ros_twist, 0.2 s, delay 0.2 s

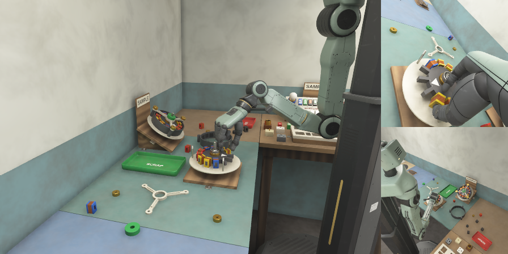R 198 397 99, 0 11 -99, 2 99 11, 21, tips 19 27 149, 20 81 149, 9 53 81, -14 51 72. Base. Camera -581 990 512, 83 -46 -32, -48 -87 0

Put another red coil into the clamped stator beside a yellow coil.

twist: {linear: {x: 0.002, y: 0.002, z: 0.059}, angular: {x: 0.00, y: 0.00, z: 0.00}}
gripper: {position: 0.021}
thumb: {thumb_x: 0.000, thumb_y: 0.000, thumb_z: 0.000}
index: {index_x: 0.001, index_y: 0.005, index_z: 0.003}
middle: {middle_x: 0.000, middle_y: 0.001, middle_z: 0.006}
ring: {ring_x: 0.000, ring_y: -0.003, ring_z: 0.006}
cmd_vel: {linear: {x: 0.000, y: 0.000}, angular: {z: 0.00}}
